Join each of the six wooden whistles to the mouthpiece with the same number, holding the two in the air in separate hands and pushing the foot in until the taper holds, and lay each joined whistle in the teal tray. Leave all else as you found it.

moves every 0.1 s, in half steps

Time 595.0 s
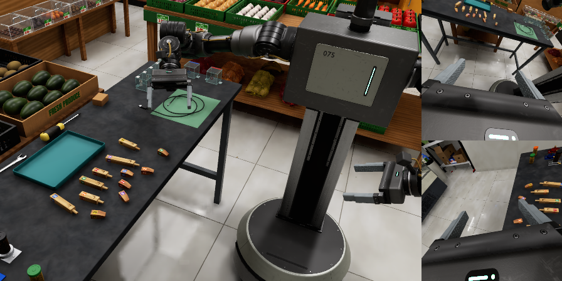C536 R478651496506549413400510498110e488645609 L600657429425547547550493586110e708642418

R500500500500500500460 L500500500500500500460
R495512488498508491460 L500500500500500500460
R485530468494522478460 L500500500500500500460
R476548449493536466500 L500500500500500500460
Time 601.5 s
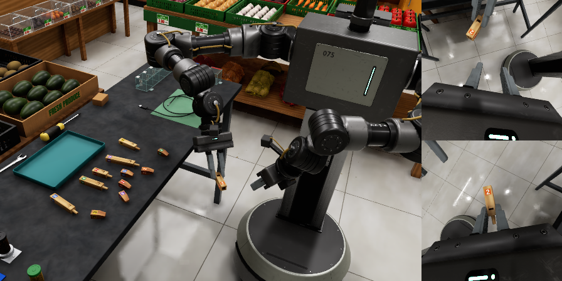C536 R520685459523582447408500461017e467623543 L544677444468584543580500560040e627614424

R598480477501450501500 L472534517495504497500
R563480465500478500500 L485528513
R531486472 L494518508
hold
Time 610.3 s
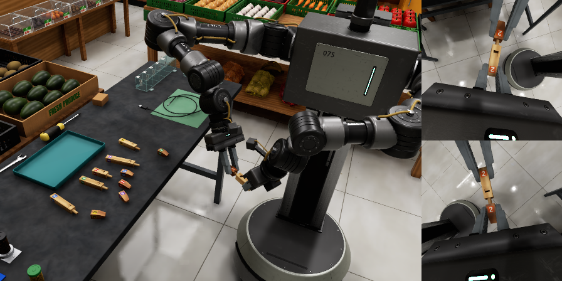C536 R528683462530586458419500442018e468604535 L538684448470586541581500559017e620617429

R514498482499500499500 L488500516503500503500
R512498484496500498500 L489500518
R512496484 L488498519
R508496491 L491498514
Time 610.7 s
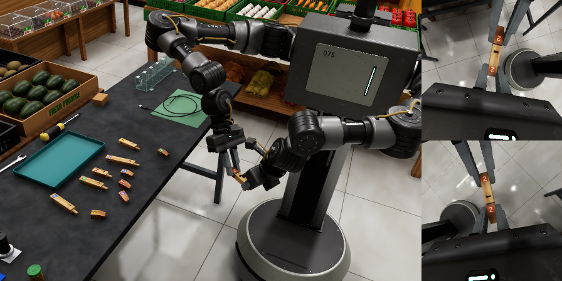C536 R529683461530586458419500442018e469604533 L538684449470586541581500559017e620617430

R505496493 L494498511
R501498499499498499500 L497498505
R500498503 L503498500500500500500
R498498504500500500500e501492501 L503498497
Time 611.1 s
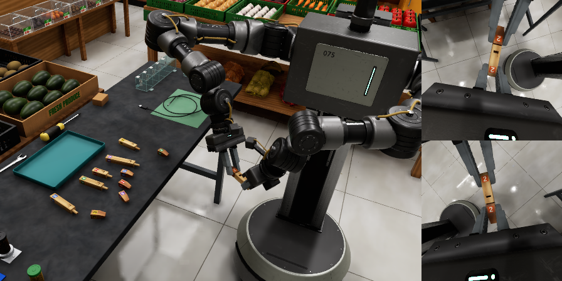C536 R529683461530586458419500441018e468604534 L538683449470586541581500559017e620617429

R498500504
hold
hold
hold
L503500497500500500523
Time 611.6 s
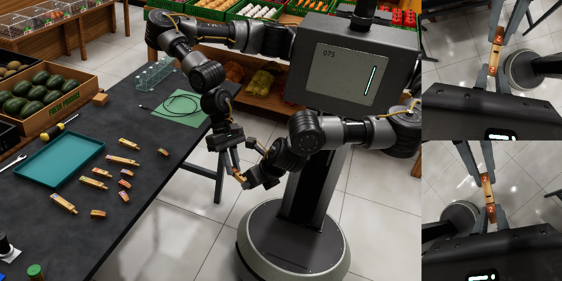C536 R529683461530586458419500441018e469603534 L538683449470586541581500559017e620617430

hold
hold
hold
hold
hold
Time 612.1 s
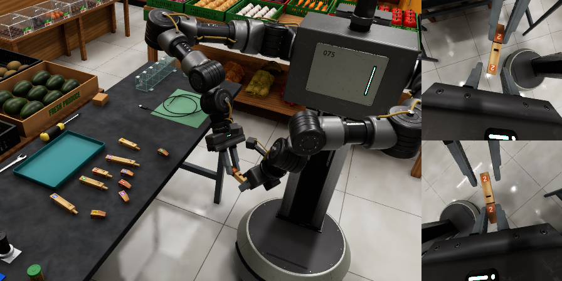C536 R529683462530586458419500441018e469603534 L538683449470586541581500559040e620617429

R491508508500502500500 L503490495
R475522520500506500500 L509472486
R443528526500522500500 L512460481
R405522526500544500500 L515456481
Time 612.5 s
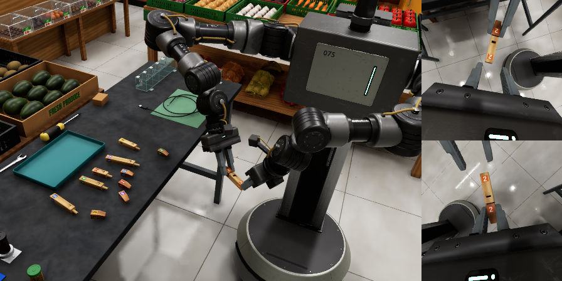C536 R523686465527586457415500447018e467606540 L540679446470586541581500559040e622614428

R375512523500562500500 L514464485e515468492
R364508522500570500500 Le510474494
R363506520500572500500
R361506522501574501500e500502545 L500500500
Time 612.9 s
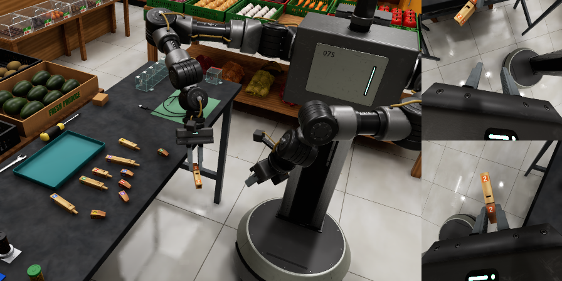C536 R497689469506586449400501490018e465609556 L541674444470586541581500559040e624609427

R363508523501574501500e502498536
R361508525501574501500
R363506526501572501500
R364506528501572501500
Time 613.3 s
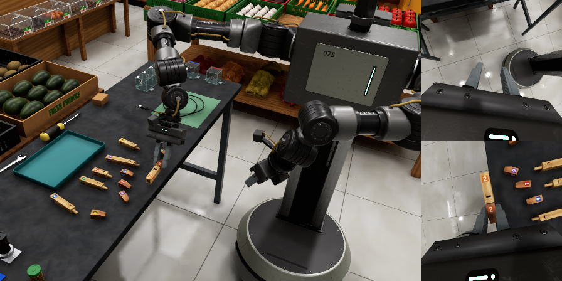C536 R468690474480586454409501541018e466609562 L541674444470586541581500559040e624609427

R365506526500572503500
R364508528500572503500e500496476
R365508529501572501500e499490460
R367506528500572500500e499492448
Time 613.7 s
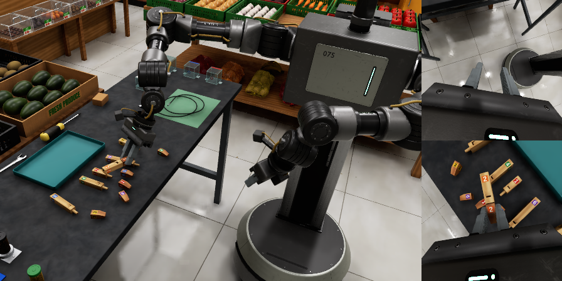C536 R441692479460586469440501580018e465609558 L541674444470586541581500559040e623609427

R368504529501572501500
R371506529501572501500
R378506528501570501500
R388506525500564503500
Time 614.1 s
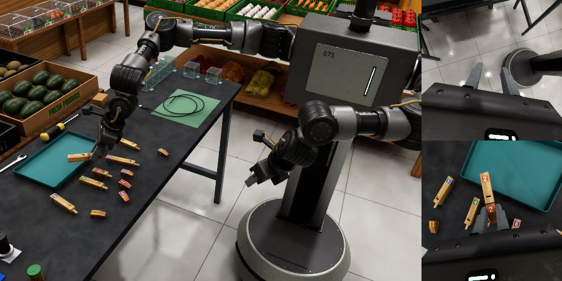C536 R417694485451587489479500598018e466610544 L541674444470586541581500559040e624609427

R398504524501558501500
R415502519501548501500
R434502513501540501500
R461500505500524503500
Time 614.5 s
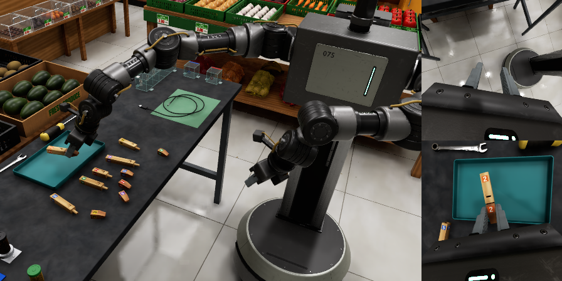C536 R397695490451587509518500598018e471616523 L541674444470586541581500559040e624609427

R486498499
R499498499
hold
hold
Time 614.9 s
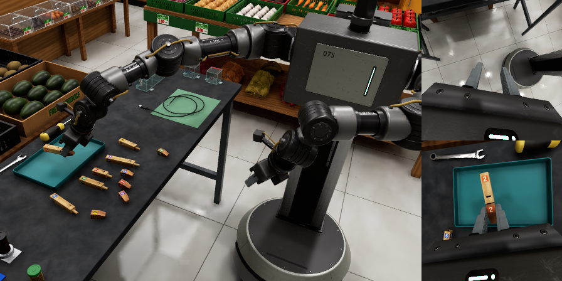C536 R394695490450586512525500597018e473618519 L541674445470586541581500559040e623609427

hold
hold
R503498497 L501500499
hold
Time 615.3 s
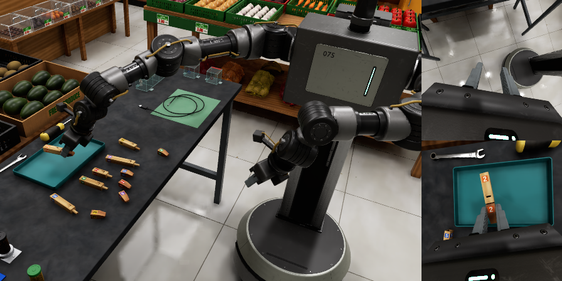C536 R394695490451586512525500597018e473618519 L541674444470586541581500559040e624609427

hold
hold
R503524503500504500500
R504548507500506500500
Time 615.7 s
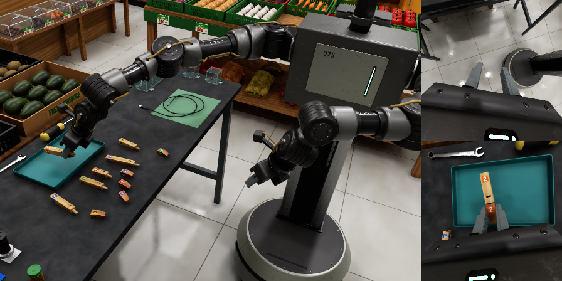C536 R394698490451586513526500597018e473619519 L541674444470586541581500559040e624609427

R502562506
R501558501
R501536501
hold
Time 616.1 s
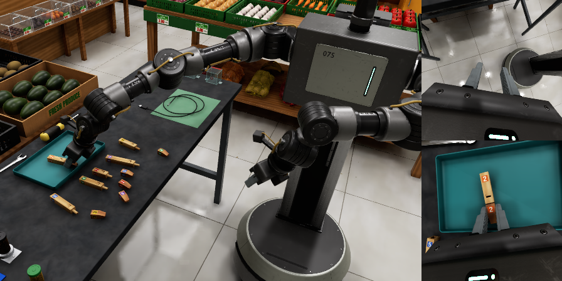C536 R395707491451586514527500596018e475627516 L541674444470586541581500559040e624609427

hold
R500502500
hold
hold
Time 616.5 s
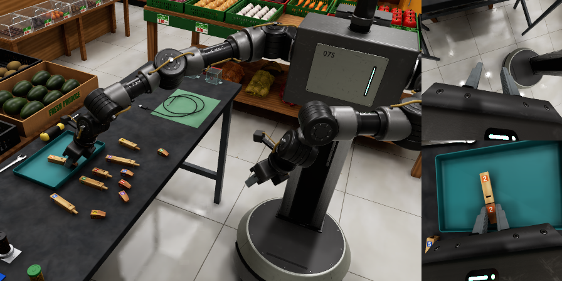C536 R395707491451586514527500596018e476627515 L541674444470586541581500559040e624609427

hold
R500502500500500500510
hold
hold
hold
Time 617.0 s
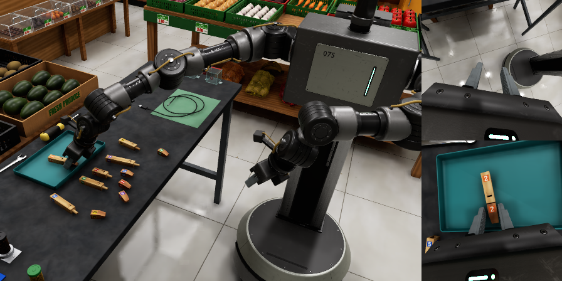C536 R395707491451586514527500596028e476627515 L541674444470586541581500559040e624609427

R500488500
R500466500
R514446495500502500500e484442527
R543436486500504500500
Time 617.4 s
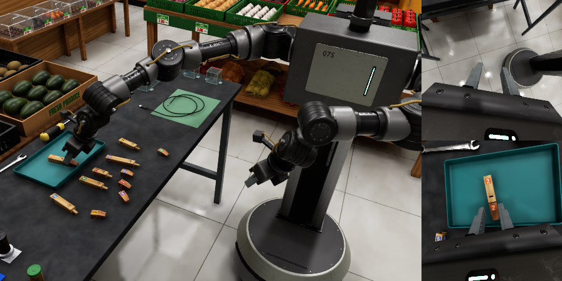C536 R397700490451586514528500596028e474621518 L541674444470586541581500559040e623609427

R572448476501506501500
R595474466501506504500
R606498459501508504500
R610506458503508503500
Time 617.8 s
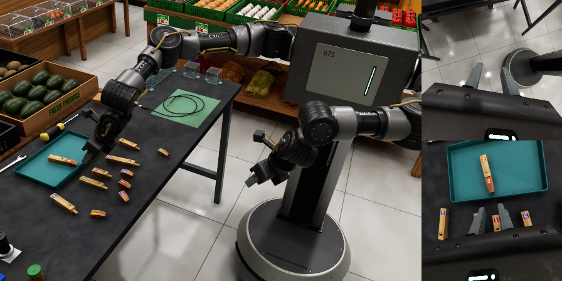C536 R416695483449584517532501595028e471613523 L541674444470586541581500559040e624609427

R598506463501508501500e512492468
R580506472501506501500e513488464
R553504482501504501500e513486470
Re506496486
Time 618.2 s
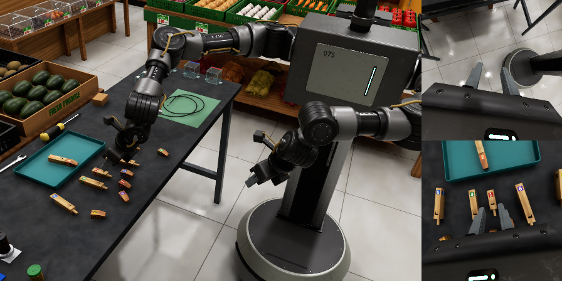C536 R429696479448583519535501594028e473611518 L541675444470586541581500559040e623609427

R506500498
hold
L500500500
hold
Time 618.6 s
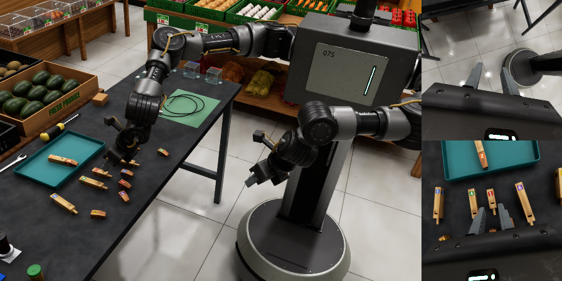C536 R430696478449584519536500593028e474611517 L541674444470586541581500559040e623609427

hold
R493522504
R483544507
R477558510
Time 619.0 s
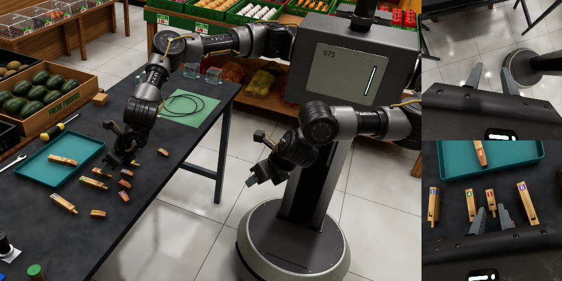C536 R428702479449584520536500593028e474614517 L541674444470586541581500559040e623609427

R478554509
R488534505500500500500
hold
hold
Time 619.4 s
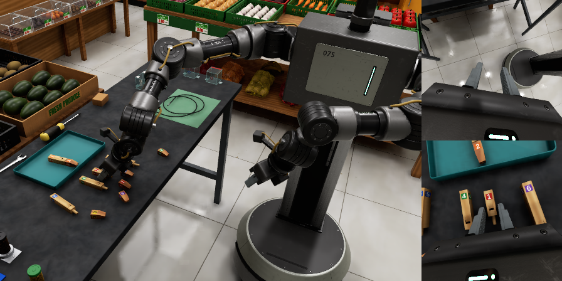C536 R425708480449584520536500593028e474618516 L541674444470586541581500559040e623609427

hold
hold
hold
hold
R500498503
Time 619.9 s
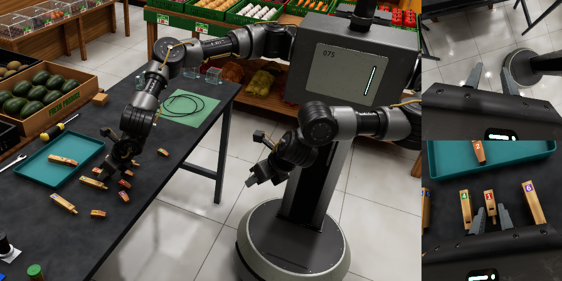C536 R425708480449584520536500593028e474618516 L541674444470586541581500559040e623609427

hold
hold
hold
R500500500500500500472
hold
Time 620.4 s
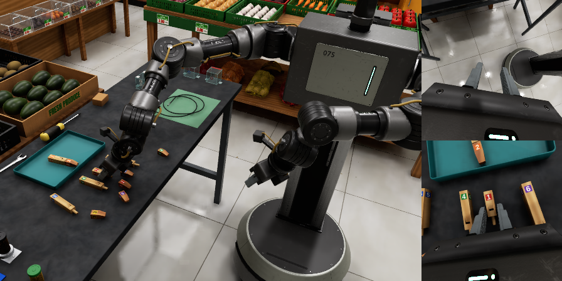C536 R425708480449584520536500593018e474618516 L541674444470586541581500559040e623609427

hold
hold
R501484499
R501456499 L500502500
